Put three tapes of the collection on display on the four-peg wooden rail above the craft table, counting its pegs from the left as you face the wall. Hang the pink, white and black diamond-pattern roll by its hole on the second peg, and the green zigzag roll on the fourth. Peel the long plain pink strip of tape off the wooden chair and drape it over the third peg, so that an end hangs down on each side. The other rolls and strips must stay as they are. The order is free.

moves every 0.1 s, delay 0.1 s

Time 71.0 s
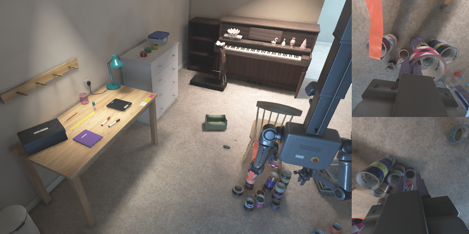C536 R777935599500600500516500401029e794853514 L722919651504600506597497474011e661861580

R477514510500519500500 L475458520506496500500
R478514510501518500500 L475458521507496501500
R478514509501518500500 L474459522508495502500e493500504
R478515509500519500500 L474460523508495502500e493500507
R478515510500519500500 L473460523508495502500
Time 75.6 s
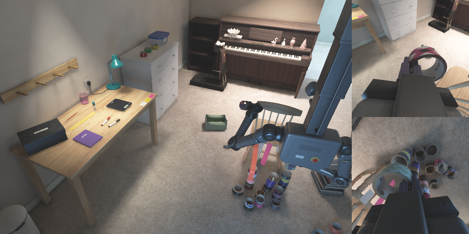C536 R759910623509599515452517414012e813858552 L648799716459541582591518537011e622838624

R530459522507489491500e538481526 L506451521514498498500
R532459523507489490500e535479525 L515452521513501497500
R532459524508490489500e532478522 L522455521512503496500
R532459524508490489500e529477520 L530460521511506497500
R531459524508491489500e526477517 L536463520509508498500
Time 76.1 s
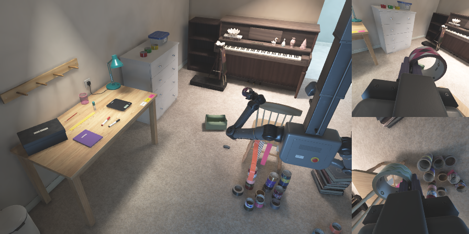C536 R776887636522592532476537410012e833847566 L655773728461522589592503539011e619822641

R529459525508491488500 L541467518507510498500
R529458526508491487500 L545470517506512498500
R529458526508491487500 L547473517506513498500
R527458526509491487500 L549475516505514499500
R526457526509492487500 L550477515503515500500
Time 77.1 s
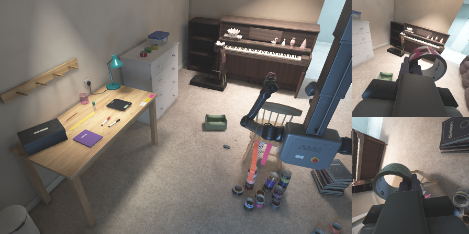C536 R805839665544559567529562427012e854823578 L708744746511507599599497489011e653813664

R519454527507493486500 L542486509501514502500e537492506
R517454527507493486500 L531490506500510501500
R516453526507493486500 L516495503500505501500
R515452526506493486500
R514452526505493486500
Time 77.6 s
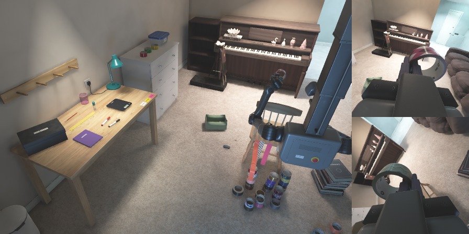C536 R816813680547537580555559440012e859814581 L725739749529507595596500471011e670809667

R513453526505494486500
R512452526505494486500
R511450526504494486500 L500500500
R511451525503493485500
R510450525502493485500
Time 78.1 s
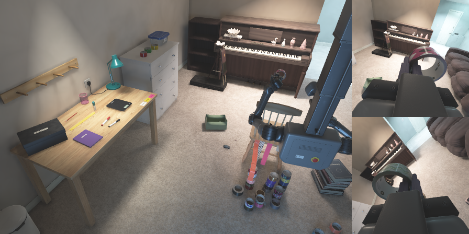C536 R822787694545519587575545452012e857812586 L725739749529507596596500471011e670809667

R509450524501494486500
R508450524500494486500
R508450524499494486500
R508451523498494486500
R508452522497493486500e478486534
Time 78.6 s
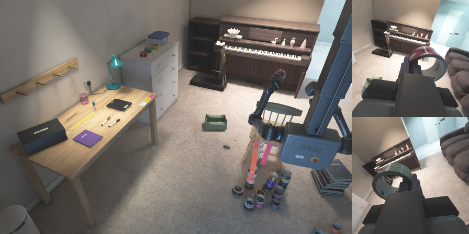C536 R827759708537508593590521462012e844818601 L725739749529507596596500471011e670809667

R507454521496493487500e481478533
R506462517496495489500e484476527
R504472513497496492500
R502485506499498496500
hold
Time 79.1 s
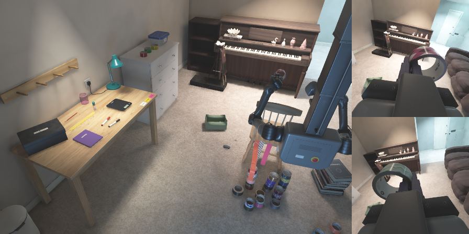C536 R830739717529507596596500471012e833808617 L725739749529507596596500471011e670809667

hold
hold
R500500501
B498505503
B496515508
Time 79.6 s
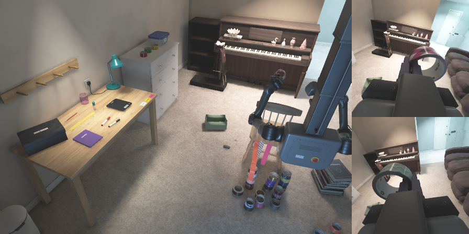C536 R830739717529507596596500471012e833807618 L724739749528507596596500471011e669809667

B493526513
L495499501500501500500 B489535519
B486543524
B484550527
B483556530
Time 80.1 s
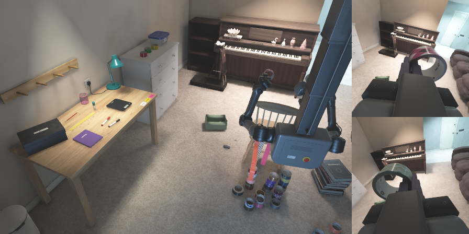C536 R801739724522507597597500478012e814807623 L693739748523507597597500477011e649809664

B482560532
B480562534
B480562534
B480561534
B481558532
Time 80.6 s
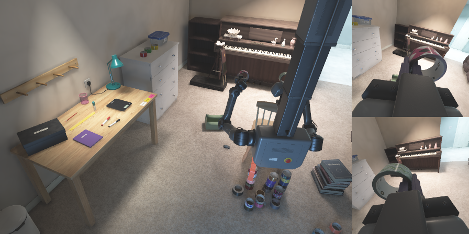C536 R738739731509507599600500491012e762807634 L629739740509507599600500491011e593809649

L501500500 B483554529
B486547526
B488539522
B491531517
B494522511
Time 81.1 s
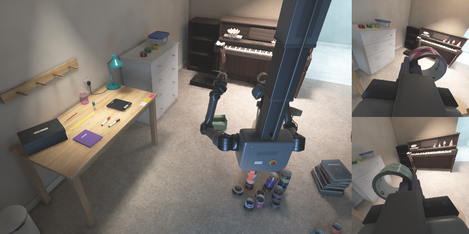C536 R698739730500507600600500500012e734807636 L588739730500507600600500500011e564809637

L502500501500499500500 B497511506
hold
B504501503
B509504506
B513508510
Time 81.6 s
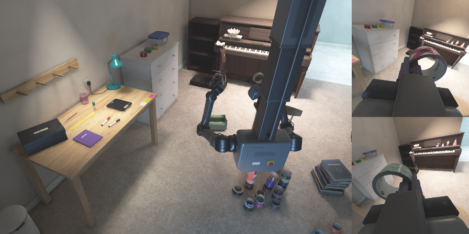C536 R691739731498507600600500502012e725807637 L581739728498507600600500503011e555809634

B517512514
B521515517
B525517520
B528518523
B532520526
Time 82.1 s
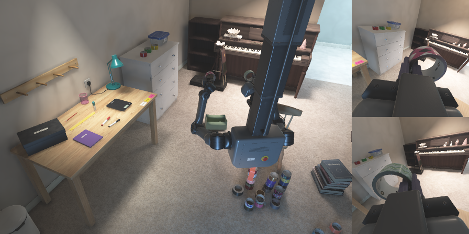C536 R669739747491507599600500510012e709807656 L559739736490507599600500510011e539809640

B536523528
B539526531
B542528534
B545530536
B548532538
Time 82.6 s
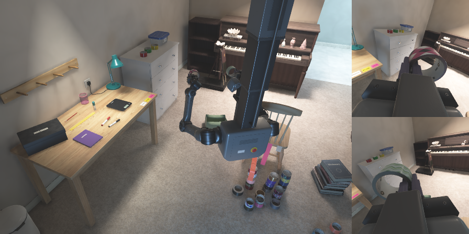C536 R633739768480507598598500520012e687807679 L525739745480507598598500521011e519809647

B550534541
B553535543
B555536544
B556538545
B557539547
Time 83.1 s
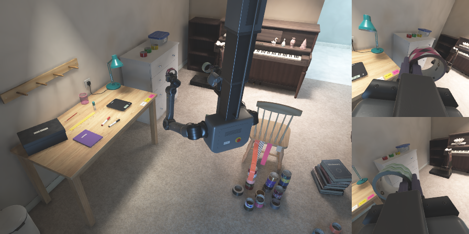C536 R576739792464507593593500536012e645807712 L474739752464507593593500536011e485809654

B558540548
B559540548
B561541549
B561541549
B561541549
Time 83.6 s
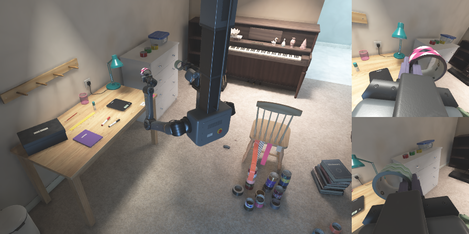C536 R508739807447507585585500553012e591807741 L415739749447507585585500553011e444809654

L500500499 B560541549
B560541549
B559540548
B558539547
B556538546
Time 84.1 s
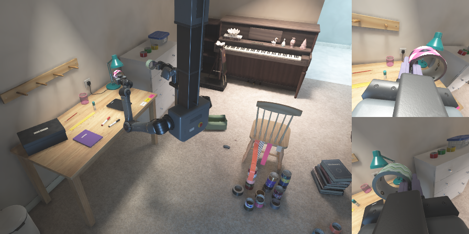C536 R430739809431507572572500569012e519807763 L351739733431507572572500569011e395809645

B555537544
B553535543
B551534541
B549532539
B546531537
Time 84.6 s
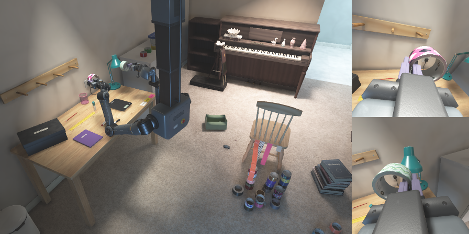C536 R375739800421507561561500579012e474807768 L308739713421507561561500579011e368809634

B543529535
B540526532
B537523529
B533521527
B529519524
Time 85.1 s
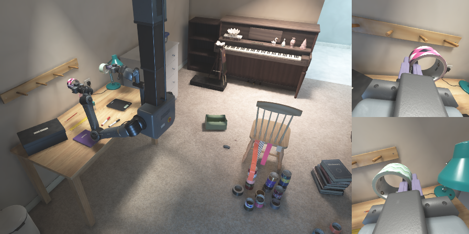C536 R329739787414507551551500586012e431807767 L274739692414507551551500586011e342809621

B526517521
B523515518
B518512514
B514509511
B510506508
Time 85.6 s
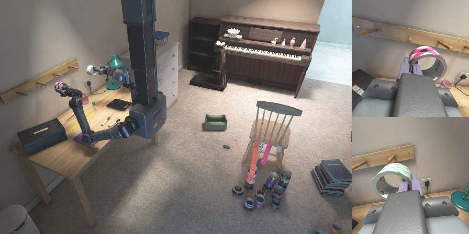C536 R305739776411507545545500589012e405807763 L256739678411507544545500590011e328809611

B505503504
hold
hold
hold
hold
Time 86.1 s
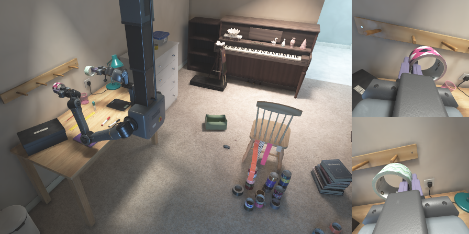C536 R302739775410507544544500590012e400807762 L254739676410507543544500590011e326809609

hold
R487498501 L488498500
R475497502 L475497501
R463495503500499501500 L463495503
R455495504 L456495505
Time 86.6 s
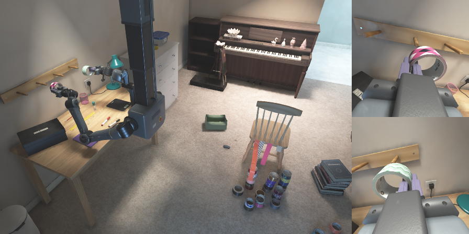C536 R294738775410507544544500590012e400803763 L246738676410507543544500590011e325806608

R455498509 L457497508
R460501513 L461501512500499501500
R463502516 L464503516
R465503516 L466504517501500500500
R468505514 L469505516
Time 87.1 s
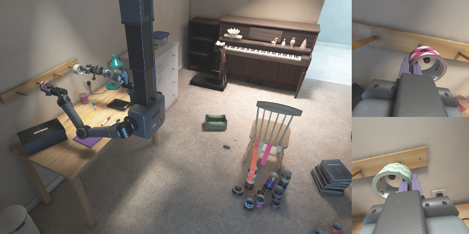C536 R271738782410507543543500590012e393790761 L224738682410507542543500590011e321794609

R473507511 L474506513
R483507507 L484507508
R491507503500500500516 L493508504500500500517
R497506501 L498506502
hold
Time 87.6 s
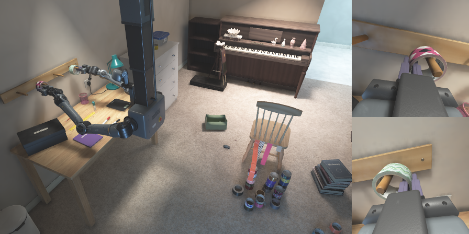C536 R261742787410507543543500590012e388783756 L214742687410507543543500590011e321787615

L500501501
R500501500
hold
hold
hold
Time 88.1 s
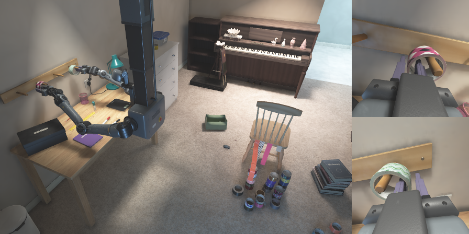C536 R261742787410507543543500590028e388783756 L214742687410507543543500590028e321788615

hold
hold
R509499496 L509499495
R520498490e512514513 L520498490
R530499486 L530499486e500521482
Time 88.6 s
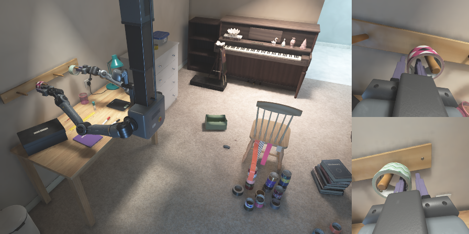C536 R263742785410507543543500590028e389785757 L217742686410507543543500590028e321789614

R536498483 L536498483
R540497481 L539497480
R542496480 L541496480
R543497480 L543497480
R542497480 L542497480
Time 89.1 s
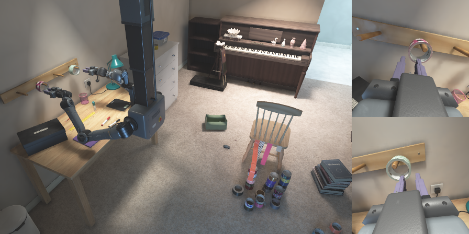C536 R285740775410506543543500590028e397797763 L238740676410507543543500590028e323802606

R536497483 L536497483
R527497487 L526498487
R514498493 L514499493
hold
hold
